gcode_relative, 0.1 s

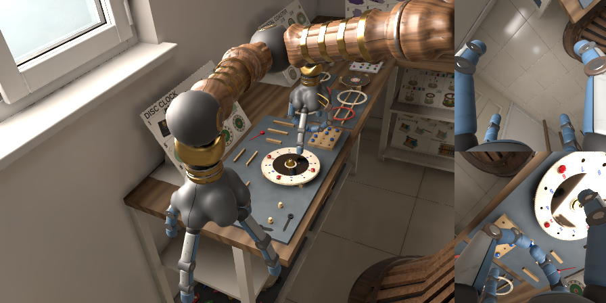R 510 -137 101, -1 0 -100, 100 6 -1, 7, tips 0 -13 163, 115 0 177, 0 13 163, -116 0 176. L 446 549 291, 0 0 -100, 0 -100 0, 195, tips 0 110 179, 110 0 179, 0 -110 179, -110 0 179. Camera 141 940 867, 45 -67 -59, -87 -48 -11

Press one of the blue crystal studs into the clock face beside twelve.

T1 G91 G1 X19.5 Y16.0 Z-0.8 A0.0 B0.1 C-2.8 S0.0
T2 G91 G1 X-0.1 Y0.1 Z0.0
